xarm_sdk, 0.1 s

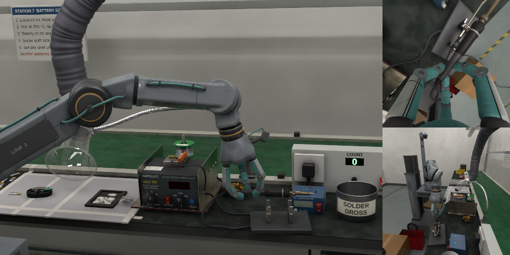R 335 -660 94, 7 -21 -97, -97 -24 -2, 20, tips 0 -10 148, 18 15 147, -19 9 146. Camera -1143 -949 706, 92 27 -28, 26 -96 -5
arm.set_servo_cartesian([334.9, -660.0, 94.4, -179.1, -12.9, -76.3])
arm.set_gripper_position(122)
arm.move_thumb(0.0, -10.3, 148.5)
arm.move_index(17.8, 14.6, 146.7)
arm.move_middle(-19.3, 9.3, 145.8)

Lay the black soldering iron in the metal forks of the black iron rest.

arm.set_servo_cartesian([332.0, -662.9, 89.9, -179.2, -13.1, -77.8])
arm.set_gripper_position(35)
arm.move_thumb(0.0, 10.8, 136.8)
arm.move_index(11.2, -3.2, 140.7)
arm.move_middle(-15.7, -2.3, 142.1)
